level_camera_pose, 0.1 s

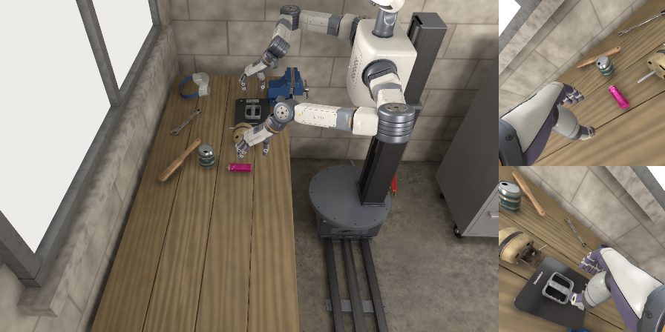R 13 918 1400, 0 100 0, -100 0 4, 54, tips 15 12 124, 21 81 126, 4 81 125, -13 82 121, -27 84 109. L 16 898 963, 1 100 -1, 100 -1 -4, 64, tips 16 -12 126, 21 -89 127, 4 -93 125, -12 -97 122, -28 -97 106. Base. Camera 1076, 0 71 71, 100 0 0
R503729600500600500400500504054t500500500i500500500m500500500r500500500l500500500 L504724491501600499600499496064t500500500i500500500m500500500r500500500l500500500 B500500500

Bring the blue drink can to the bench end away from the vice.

R503730600500600500400500504055m500501500 L492727498500600500600500496084t500515499i500493499m500497500
